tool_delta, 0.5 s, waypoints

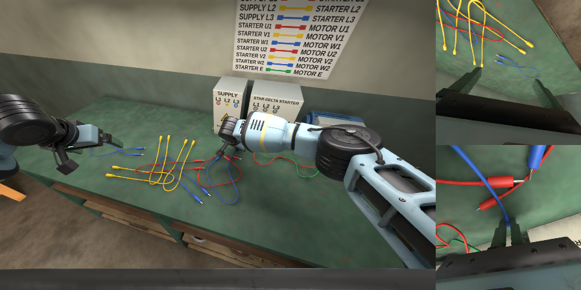R 97 509 478, 26 88 41, -84 0 54, 10. L -380 340 319, -10 86 49, -98 0 -21, 110. Base. Head 0 46. Camera 1347, 0 72 70, 100 0 0

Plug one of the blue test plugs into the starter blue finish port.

R489487341487489478490 L500500500 B500500500
